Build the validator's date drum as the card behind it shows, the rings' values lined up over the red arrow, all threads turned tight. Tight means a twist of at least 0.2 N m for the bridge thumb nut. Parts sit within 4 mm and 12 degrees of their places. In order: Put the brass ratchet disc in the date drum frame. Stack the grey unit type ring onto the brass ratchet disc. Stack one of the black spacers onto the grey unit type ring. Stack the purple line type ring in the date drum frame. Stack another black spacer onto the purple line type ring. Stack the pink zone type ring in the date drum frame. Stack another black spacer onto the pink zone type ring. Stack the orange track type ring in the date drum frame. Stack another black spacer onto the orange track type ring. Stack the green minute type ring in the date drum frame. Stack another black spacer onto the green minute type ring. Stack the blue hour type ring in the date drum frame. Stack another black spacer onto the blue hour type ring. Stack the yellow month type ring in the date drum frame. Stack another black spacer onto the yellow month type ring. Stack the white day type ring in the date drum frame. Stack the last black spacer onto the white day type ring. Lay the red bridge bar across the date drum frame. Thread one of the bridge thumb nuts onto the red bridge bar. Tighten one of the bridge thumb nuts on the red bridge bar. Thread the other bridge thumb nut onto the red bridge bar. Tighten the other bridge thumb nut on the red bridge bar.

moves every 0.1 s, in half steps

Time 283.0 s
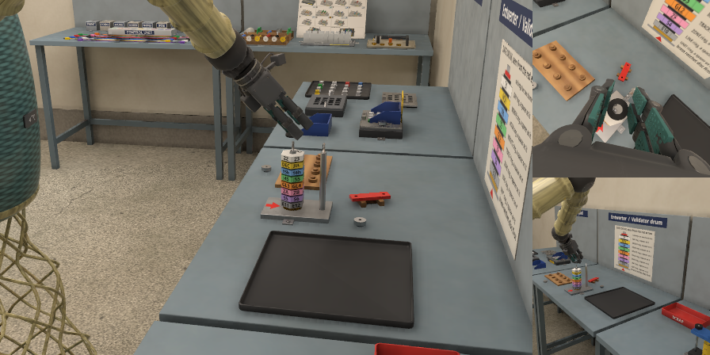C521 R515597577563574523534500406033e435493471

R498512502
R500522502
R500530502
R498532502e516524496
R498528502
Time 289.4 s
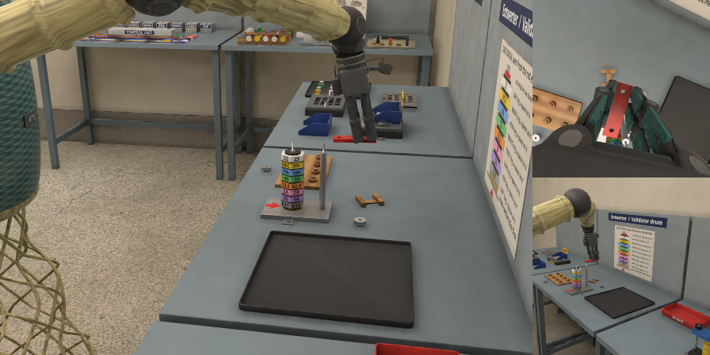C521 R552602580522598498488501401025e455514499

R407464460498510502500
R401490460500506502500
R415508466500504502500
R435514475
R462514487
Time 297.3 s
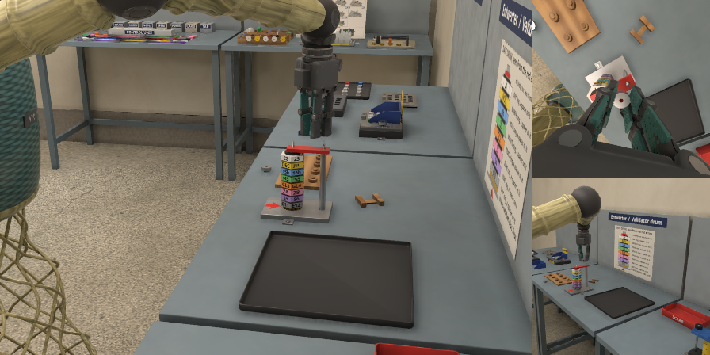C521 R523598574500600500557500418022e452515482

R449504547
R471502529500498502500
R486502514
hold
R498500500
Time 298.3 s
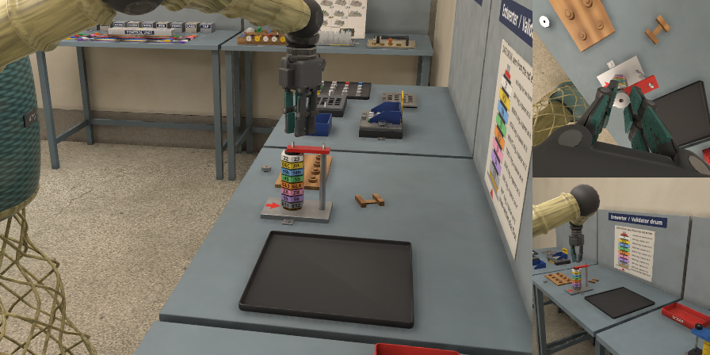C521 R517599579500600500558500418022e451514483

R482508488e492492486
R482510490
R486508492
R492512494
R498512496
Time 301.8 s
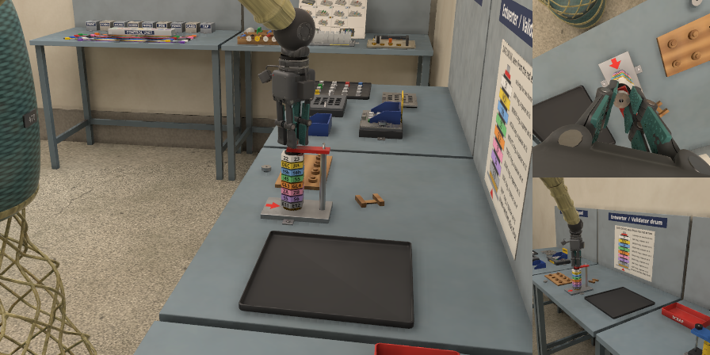C521 R513604577500600501583499556022e429473531

R500504500498602500500e502502504
R500504500498598500500e504504496
R500504500498588500500e510508480
R500504500500564500500e512508476
R500504500500530500500
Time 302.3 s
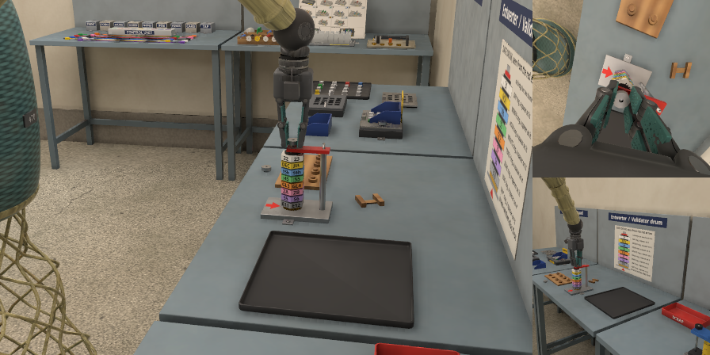C521 R513604577500600500599500484022e431474528

hold
hold
R500504500500498500512
hold
hold
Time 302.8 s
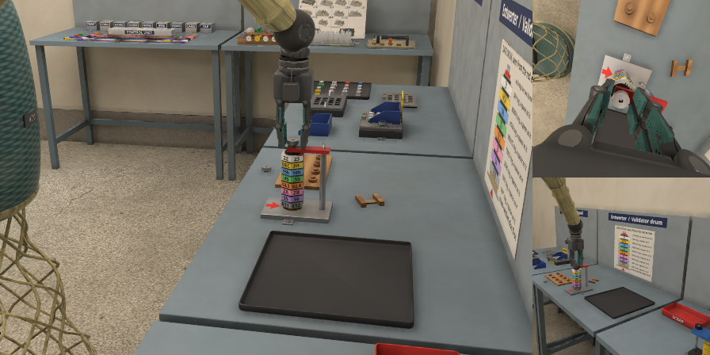C521 R513605576500600500599500483034e431474528

hold
R498498502500494500500e506504486
R498498502500466502500e525524435
R500500500500436502500e544550383
R502500496500416500500e544558381
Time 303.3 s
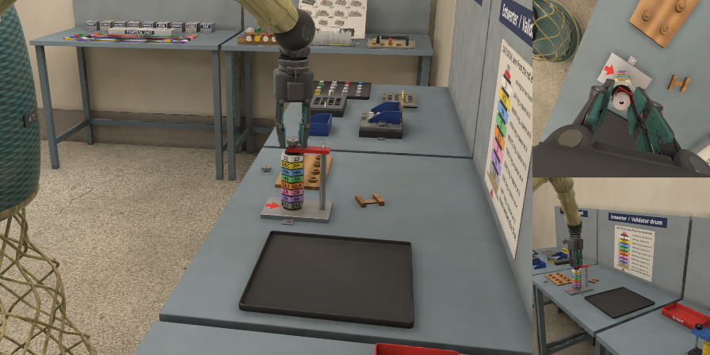C521 R513605577500600500599500516034e436480515

R502498496502406500500
R500498504502396500500
R498498506500388500500
R500500500500386500500
R500502498500388500500
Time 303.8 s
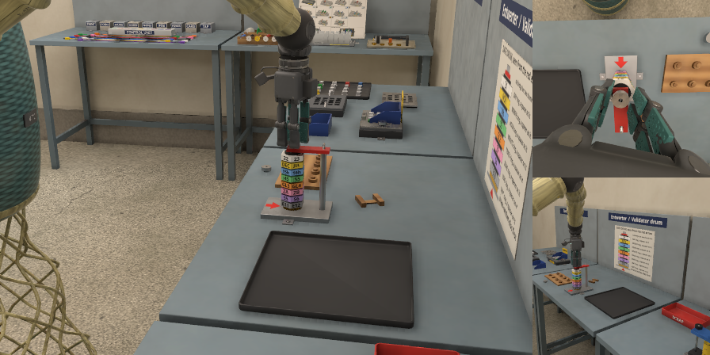C521 R513604576500600500538500592034e443493496

R500500500500388500500
R498498504500388502500e515542466
R500500502500388502500
R500502500500390500500
R500500498500392500500
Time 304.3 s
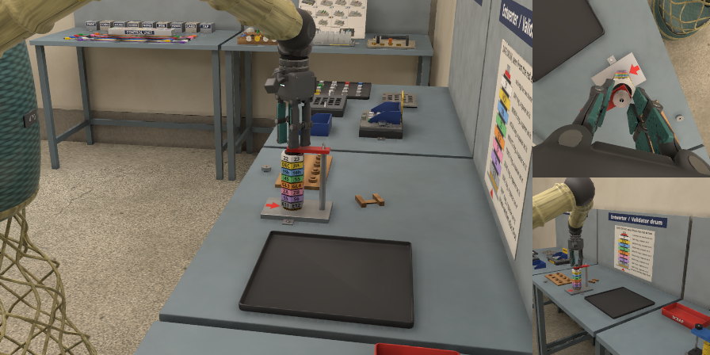C521 R513604576500600500439500580034e448505486

R498498500500392500500
R500500502500394502500
R500500502500394502500
R500502500500394500500
R500500500500392500500
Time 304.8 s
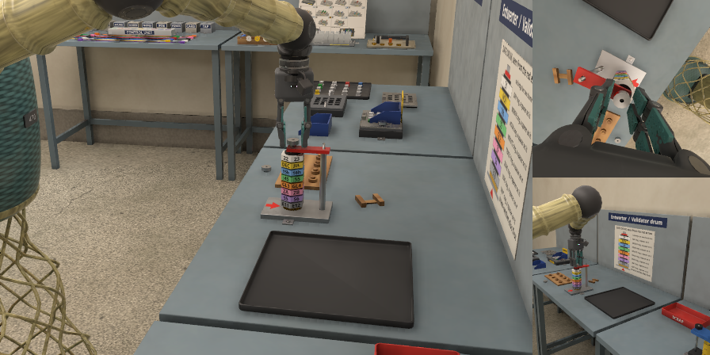C521 R513604576500600500400500501034e451515480

R498498502500392500500
R500500502500394500500
R500500500500396500500
R500500500500398500500
R500498500500398500500
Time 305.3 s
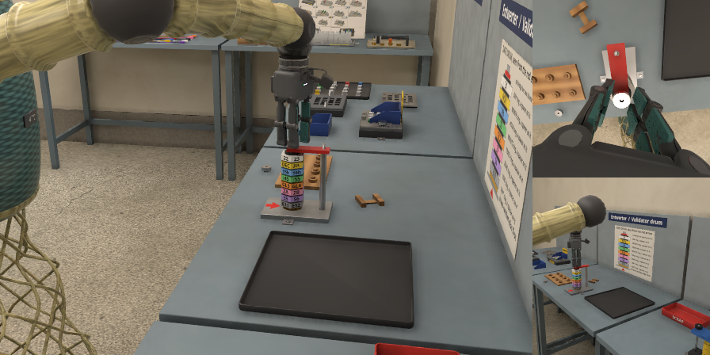C521 R513604576500600500452500412034e453523476

R500500500498396500500
R498500502500396500500
R498500502500398500500
R500500500500406500500
R500500500498414500479
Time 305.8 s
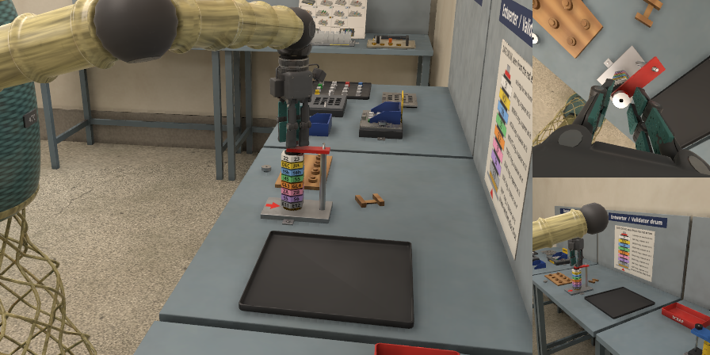C521 R513604576500600500542500409034e454530474

R500500500498442500500
R500500502500476500500
hold
hold
hold
R500500502500534500500
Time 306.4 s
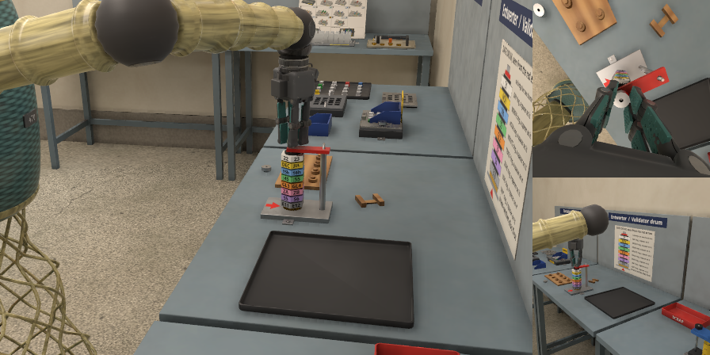C521 R513604576500600500558500419022e454531474

R500500502500570500500
R500500502500590500500
R500500502500598500500
R500500502500602500500
R500500502500604500500
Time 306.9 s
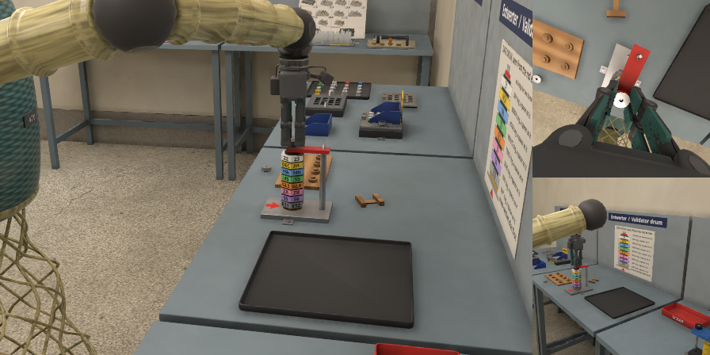C521 R513604576500600500481500402022e453526476

R500500502500604500500
R500500502500602498500
R500500502500602498500
R500500502500604500500
R500500502500606500500
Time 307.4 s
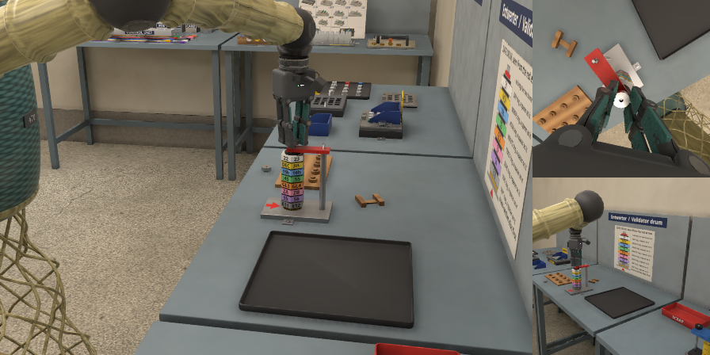C521 R513604576500600500408499460022e452518478

R500500502500608498500
R500500502500608498500
R500500502500608498500
R500500502500608498500
R500500502500606498500
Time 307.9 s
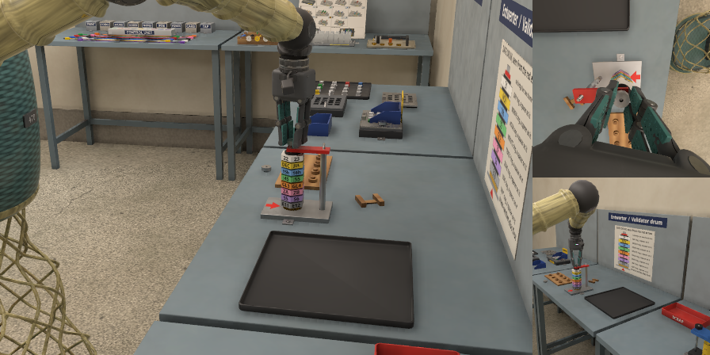C521 R513604576500600500418500557022e449510483

R500500502500606500500e487456528
R500500502500608500500
R500500502498610498500
R500502502498612500500
R500502502500614500500
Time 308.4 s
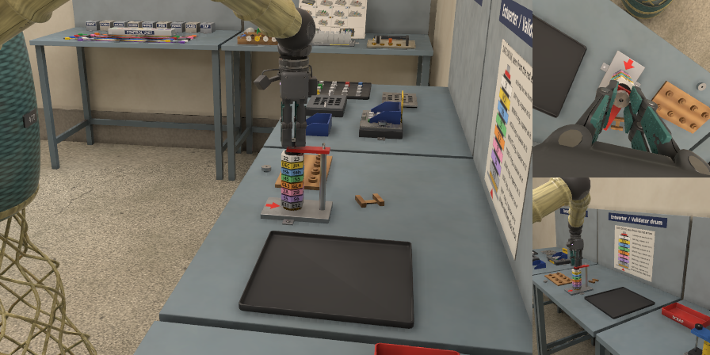C521 R513604576500600501506500600022e445498491

R500502502498614500500
R500502500498614500500
R500502500498616500500e477450556
R500502500498618500500
R500502500498614500500
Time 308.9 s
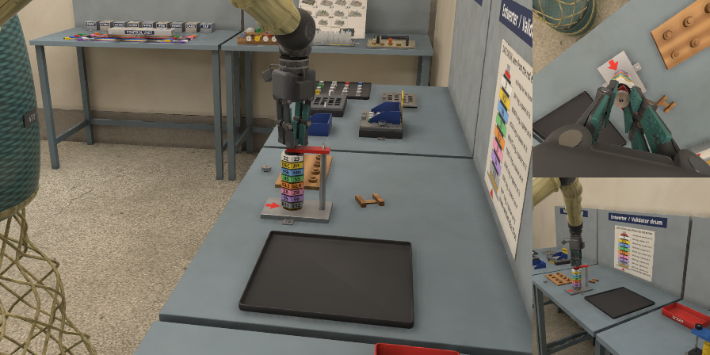C521 R513604576500600501591500541022e440486504

R500502500498600500500
R500502500498580500500
R500502500498544500500
R500502500498514500500
hold
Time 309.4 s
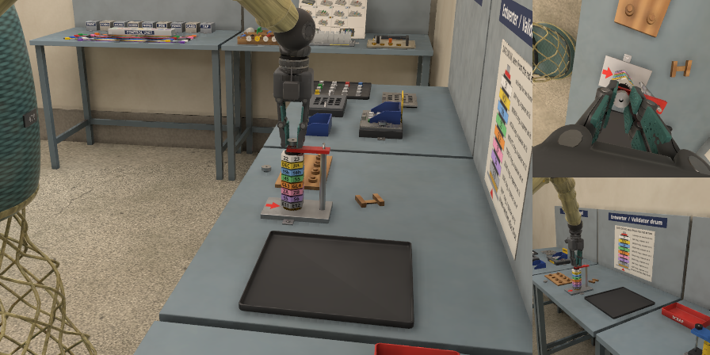C521 R513604577500600501599500483022e436480513

hold
R500502500498498500512
hold
hold
hold
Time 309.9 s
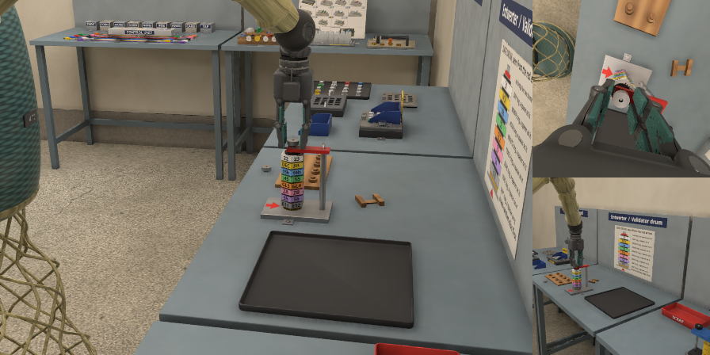C521 R513604576500600500599500483034e436480514

R500498502500492500500
R500498502500464500500
R500500500500430500500
R500500498500404500500
R500500498502390502500e523540442
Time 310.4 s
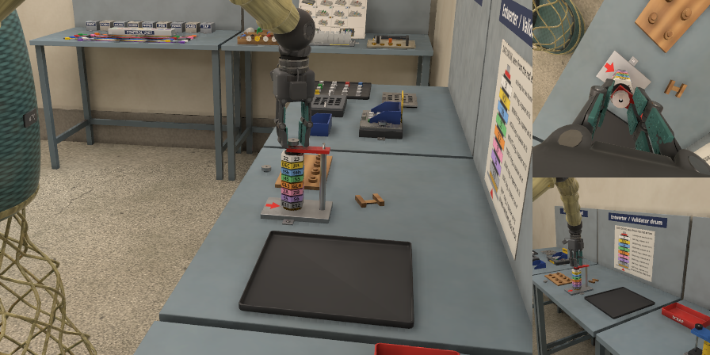C521 R513604577500600500595500530034e439485506

R500500500500384502500
R500500502500382500500
R500500502500384500500
R500500500502386500500
R500500500500388500500
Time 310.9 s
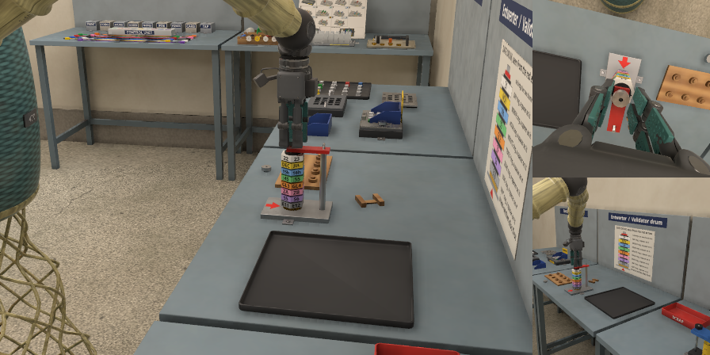C521 R513604577500600500528500596034e445497492

R498500500500390500500
R498500502500390502500
R500500500500392502500
R500500500500392500500
R500500500500392500500
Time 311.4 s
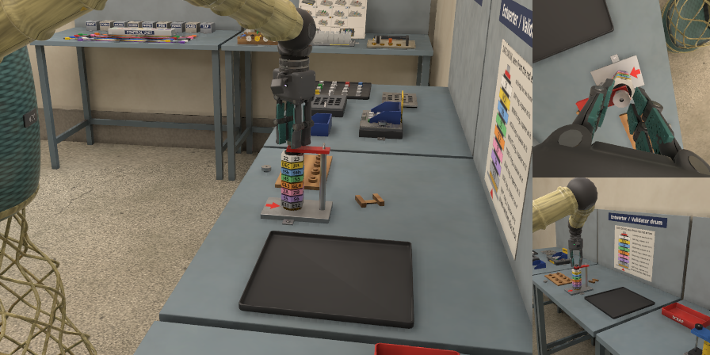C521 R513604576500600500425500566034e449509483

R500500502500394500500
R500500502500394500500
R500500500500392500500
R498500500500392502500
R498502502500394502500
